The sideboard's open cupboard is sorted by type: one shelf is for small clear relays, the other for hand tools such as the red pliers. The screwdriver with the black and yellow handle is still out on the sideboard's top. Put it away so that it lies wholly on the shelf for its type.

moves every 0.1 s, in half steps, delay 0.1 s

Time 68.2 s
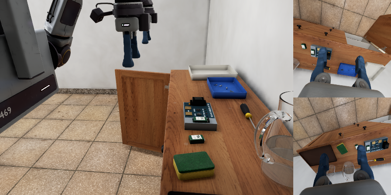C524 R489531369500600500514500599072e432479338 L499534461500600500514500599072e448477430

hold
B500502497
B499505491
B498511481
B497517471
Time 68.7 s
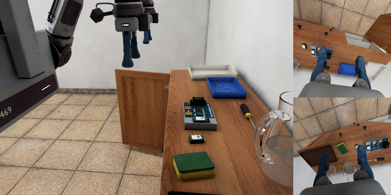C524 R489531369500600500516500599072e431479338 L500534461500600500516500599072e449477430

B497523462
B496527454
B496532446
B495536439
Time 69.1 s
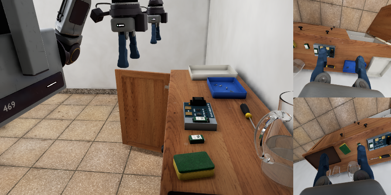C524 R487531368500600500528500596072e427479344 L510534458500600500528500596072e454477434

B495539433
B495542427
B495545423
B495547421
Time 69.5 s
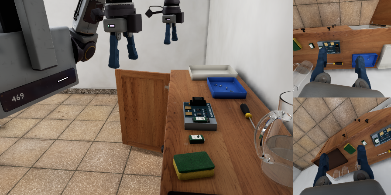C524 R484531367500600500547500588072e421479355 L525534450500600500547500588072e465477438

B495548419
B495548418
B495547418
B495546420
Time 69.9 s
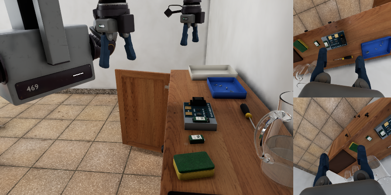C524 R481531367500600500569500572072e415479375 L542534436500600500569500572072e483477441

B495545423
B495543428
B495540433
B495536438
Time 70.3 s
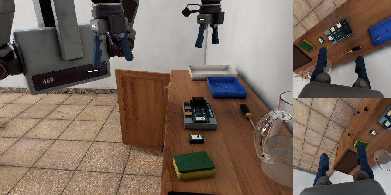C524 R478531368500600500582500557072e415479387 L552534424500600500582500557072e493477440

B496532445
B496528453
B496523461
B497517470
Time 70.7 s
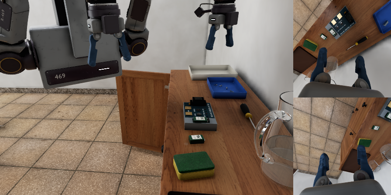C524 R476531369500600500590500544072e417479398 L558534412500600500590500543072e503477437

B498512479
B499506489
hold
hold
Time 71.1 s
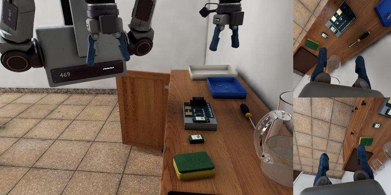C524 R475531369500600500592500539072e419479402 L559534408500600500592500539072e506477436

L513514510496506499500
L533530523490512496500
L553550540484520496500
L566562550479524493500
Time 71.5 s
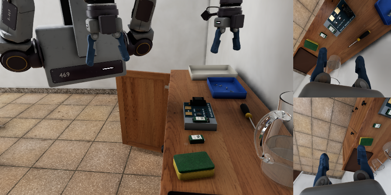C524 R475531369500600500592500539072e418479402 L562537411501600497594500535072e506478435

L576570557476528493500
L580574561474530492500
L582578562474532492500
L582578562473532493500
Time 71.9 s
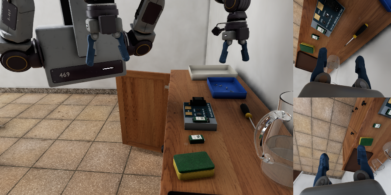C524 R475531369500600500592500539072e418479402 L576551422502598480599501516072e519483435

L582580562473532496500
L579582559472532498500
L573590554473530499500
L564598543475528500500e596580587
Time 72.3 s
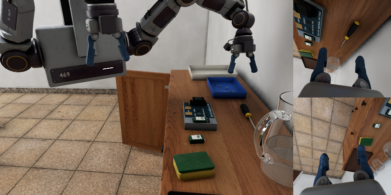C524 R475531369500600500592500539072e418479402 L590565432498594465600501496072e538492446

L549602525479524499500e579582574
L533600506482518499500
L515588493487512499500
L505572486492508500500
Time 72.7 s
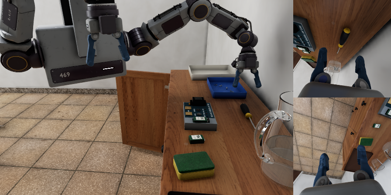C524 R475531369500600500592500539072e418479402 L596582434492589455599501484072e550506457

L501544487
hold
L500506497
hold
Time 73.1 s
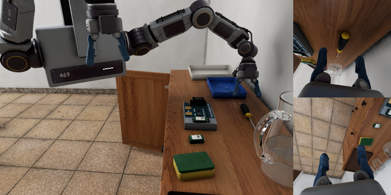C524 R475531369500600500592500539072e418479402 L596587433491588454598501482072e551510457

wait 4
L501500499
hold
L501500499
hold
hold
L497520489500500500493
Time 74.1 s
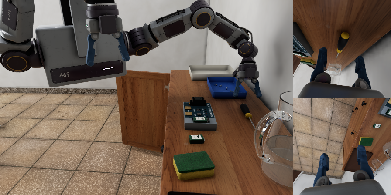C524 R475531369500600500592500539072e418479402 L596588433491588454598500482072e551510457

L494542480499500499487
L491558472
L492560470500500500481
L494552475
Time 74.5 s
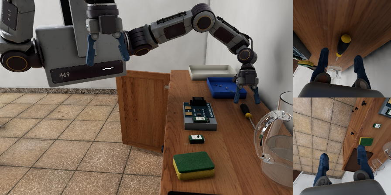C524 R475531369500600500592500539072e419479402 L595595429492588454598500482060e552513455

L497540480
L497524489
hold
hold
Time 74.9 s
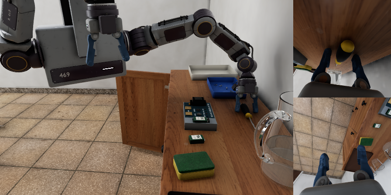C524 R475531369500600500592500539072e419479402 L595601426491588454598500482052e553518453

L500500500499500499460
L500500500499500499460
L500500500500500500460
L500500500500500500460
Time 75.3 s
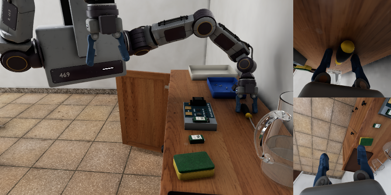C524 R475531369500600500592500539072e419479402 L595601426492588453598500482043e553518452

L500500500500500500461
hold
L500500500
hold
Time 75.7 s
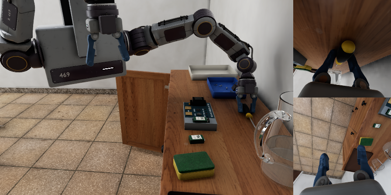C524 R475531369500600500592500539072e418479402 L595601426492588453598500482026e553518452

hold
hold
hold
hold
L500478503
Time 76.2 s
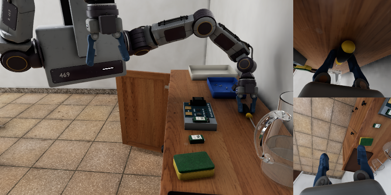C524 R475531369500600500592500539072e418479402 L595601426492588453598500482026e553518452

L502452507
L499420516501498501500
L493404527503494500500
L477408553506486500500
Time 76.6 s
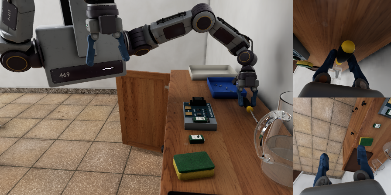C524 R475531369500600500592500539072e418479402 L595590428493588454599500484026e550509453

L460428576508476500500
L445458597510468501500
L438482607513464501500
L434498612514462503500
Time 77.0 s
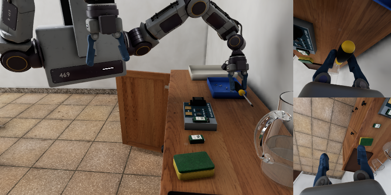C524 R475531369500600500592500539072e418479402 L588581440500590457600499498026e545499451

L431502612514462503500
L434504606514464503500
L440504597513466504500
L451504583511472503500
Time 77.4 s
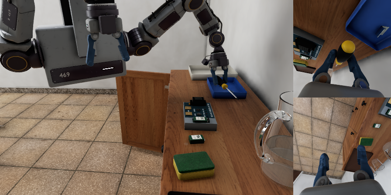C524 R475531369500600500592500539072e419479402 L576581459508593465598499520026e540494449

L462504566509476503500
L474502541
L486502520503492503500
hold
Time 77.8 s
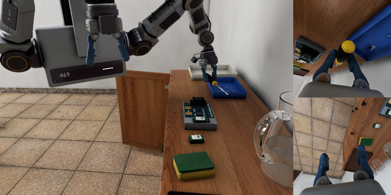C524 R475531369500600500592500539072e418479402 L570582469510595470595500532026e539492450

hold
hold
B497499502
B490495508
B478490518
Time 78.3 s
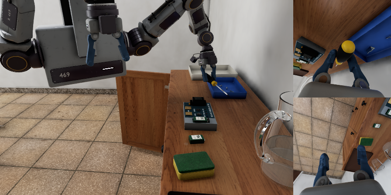C524 R475531369500600500592500539072e418479403 L570582470510595471594500533026e539493451

B467484528
B458479536
B451474543
B446471547
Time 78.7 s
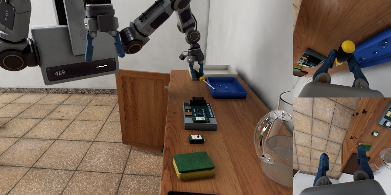C524 R469531384500600500588500547072e408479414 L554582493513595472591500541026e523493475

B443470549
B444470549
B447472547
B451475542
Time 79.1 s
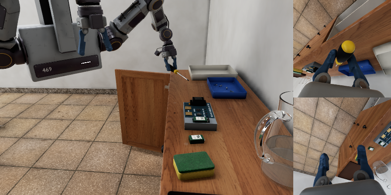C524 R457532407500600500580500560072e393479427 L525582527517595474584500554026e497493504

B458479536
B467483528
B478489519
B490495510
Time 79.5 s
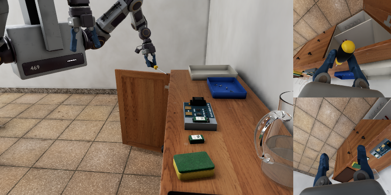C524 R447532421500600500574500567072e383479433 L504582546519595476579500562026e482493518

hold
hold
hold
hold
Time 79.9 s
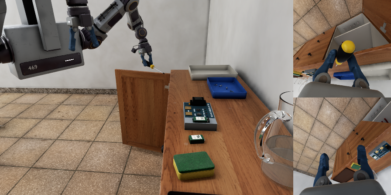C524 R446531422500600500573500568072e382479434 L501582549520595476577500563026e479493520

hold
hold
hold
R500502500 L500502500
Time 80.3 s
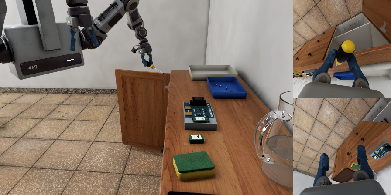C524 R446531422500600500573500568072e382479434 L501582549519595476578500563026e479493520

R500508500e500508500 L500508500e500508500
R500516500e500518500 L500516500e500516500
R500526500e500528500 L500526500e499526499
R500534500e500536500 L500534500e499536499
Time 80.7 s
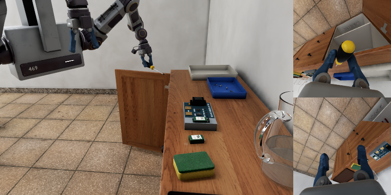C524 R446533422500600500573500568072e382480434 L501584549519595476577500563026e479494520

R500544500e500544500 L500542500e500544500
R500552500e500550500 L500550500e501550501
R500560500e500552497 L500560500e503556503
R500562500e499552496 L500562500e503558503
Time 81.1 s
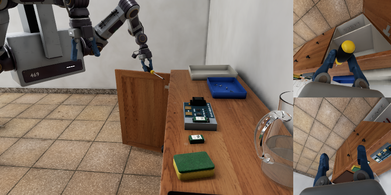C524 R446541422500600500573500568072e382487434 L501591549519595476577500563026e479501520

R500560500e500552497 L500560500e503556503
R500554500e499552499 L500554500e500552500
R500552500e500552500 L500550500e500552500
R500550500e500552500 L500550500e500552500
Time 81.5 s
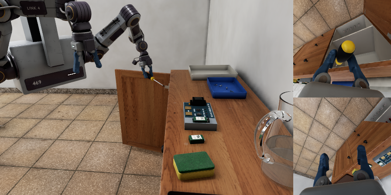C524 R446551422500600500573500568072e382496433 L501602549519595476578500563026e479511521

R500552500e500552500 L500552500e500552500
R500554500e500552500 L500554500e501552501
R500552500e500552500 L500552500e500552500
R500550500e500552500 L500548500e499550499
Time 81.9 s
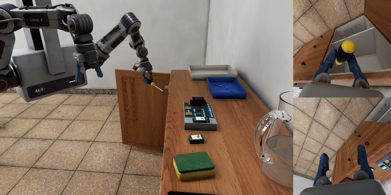C524 R446560422500600500573500568072e382505433 L501611549519595476578500563026e480520521

R500552500e500552500 L500550500e500552500
R500552500e500552500 L500550500e500552500
R500552500e500552500 L500550500e500552500
R500550500e500552500 L500550500e500550500
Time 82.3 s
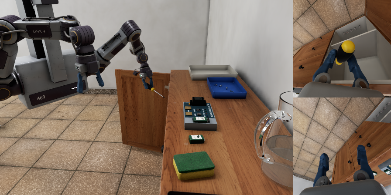C524 R446569422500600500573500568072e382514433 L501620549519595476578500563026e480528521

R500548500e500552500 L500548500e500550500
R500552500e500552500 L500552500e501552501
R500552500e500552500 L500552503e500552500
R500552500e499552501 L500552500e499552501
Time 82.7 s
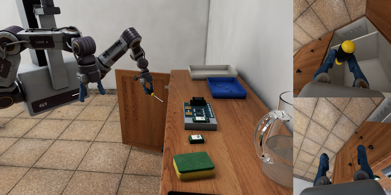C524 R446579422500600500573500568072e382525433 L501630549519595476578500563026e480540521

R500552500e500552500 L500552500e500552500
R500550500e500552500 L500550500e499550499
R500552500e500552500 L500552500e500552500
R501552501e500552500 L500552500e500552500
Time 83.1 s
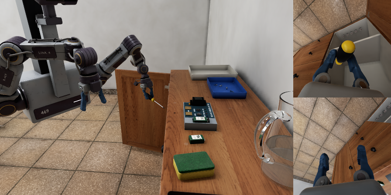C524 R446587422500600500573500568072e382532433 L500637549519595476577500563026e480546521

R499550501e500552500 L500550500e500550500
R500550500e500550500 L500548500e500550500
R500550500e500550500 L500548500e500550500
R500552500e500550500 L500550500e500552500
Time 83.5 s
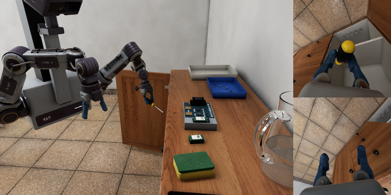C524 R446596422500600500573500568072e382541433 L500646549519595476577500563026e479555521

R500552500e500552500 L500552500e500552500
R500550500e500552500 L500552500e500552500
R500550500e500552500 L500550500e500550500
R500550500e500550500 L500550500e500550500
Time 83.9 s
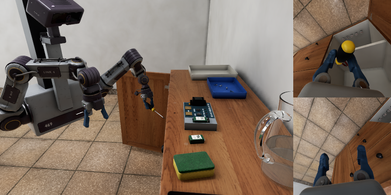C524 R446606422500600500573500568072e382552433 L500656549519595476577500563026e480566521

R500550500e500550500 L500548500e500550500
R500546500e499550501 L501546501e499548499
R500540500e500550506 L500540500e494546497
R500532500e500544506 L500532500e494538497
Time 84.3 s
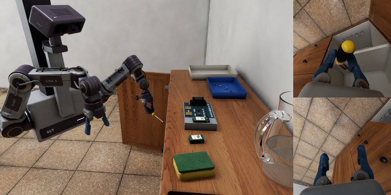C524 R446613422500600500573500568072e382559433 L501663549519595476577500563026e479573521

R500524500e500532503 L500522500e497528497
Re499516501 L500514500e500516500
hold
hold
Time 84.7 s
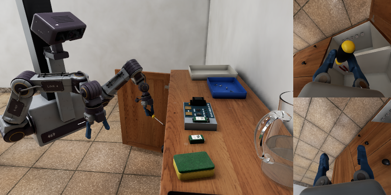C524 R446617422500600500573500568072e382565434 L500667549519595476577500563026e479578520

hold
R500502500 L504502501
L523508505497492497500
L547516509494486494500
L575526517490476490500
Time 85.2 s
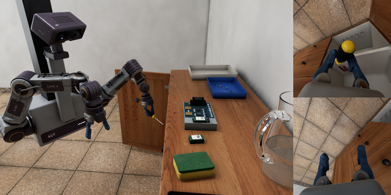C524 R446617422500600500573500568072e382565434 L502668549521595475576500565026e479579522

L597532521488470486500
L611536521488464486500
L618534516490460485500
L620532511493458487500
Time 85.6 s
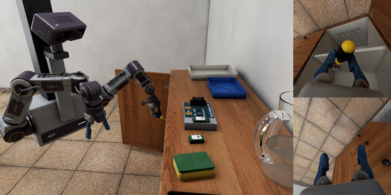C524 R446617422500600500573500568072e382565434 L519674553530592474564501577026e482585532

L622528503496458487500
L622526498498458490500
L621522492498458493500
L617520488500460497500
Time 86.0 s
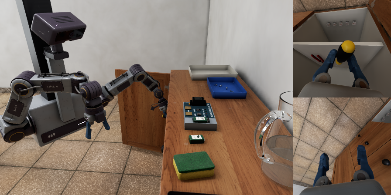C524 R446617422500600500573500568072e382565434 L539679554541589480544500590026e485592536

L612520488500464497500
L600522488503472497500
L588526490503480497500
L573528490
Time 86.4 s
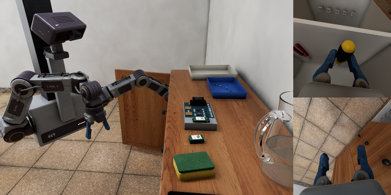C524 R446617422500600500573500568072e382565434 L558683552544589488525500597026e489602536

L561530492500494497500
L542534496
L525536500
L513532501
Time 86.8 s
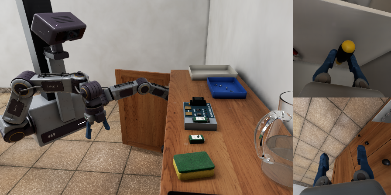C524 R446617422500600500573500568072e382565434 L567688551545589490522500598026e490612538

L504526501
hold
hold
hold
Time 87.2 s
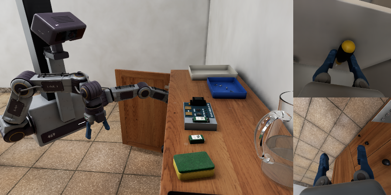C524 R446617422500600500573500568072e382565434 L568693551546588490522500598026e490618539

L500502500
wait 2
L500502500500500500526
L500500500
L494488500499500501500
L487472502499500501527
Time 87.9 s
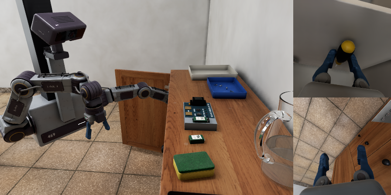C524 R446617422500600500573500568072e382565434 L569693551546588490522500598032e490618539

L476454502
L462446505500500500516
L434454511
R500500500 L410468516501500501507
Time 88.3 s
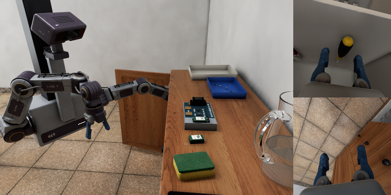C524 R446617422500600500573500568072e382565434 L565687551546588489522500598065e490608538

L391482520
L386490520
L389494518499500501500
L397496515
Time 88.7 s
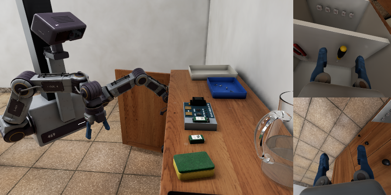C524 R446617422500600500573500568072e382565434 L546682554546588490522500598072e485591533

L411498512
L428498511
L455500506
L477500503
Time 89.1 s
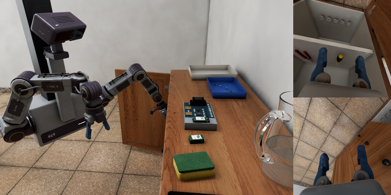C524 R446617422500600500573500568072e382565434 L531681556546588490522500598072e483587533

hold
hold
hold
hold
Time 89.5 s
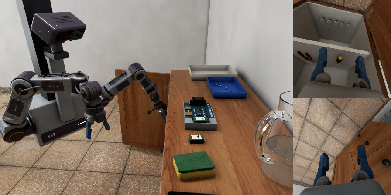C524 R446617422500600500573500568072e382565434 L530681556545588489522500598072e483586532

hold
hold
hold
hold
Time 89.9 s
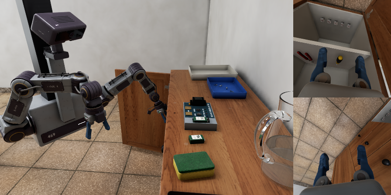C524 R446617422500600500573500568072e382565434 L529682556545588489522500598072e483586532

hold
hold
hold
hold
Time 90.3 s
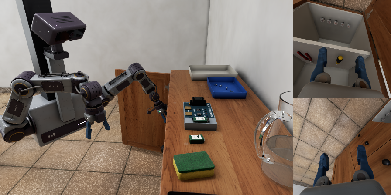C524 R446617422500600500573500568072e382565434 L530682556545588489522500598072e483586532

done
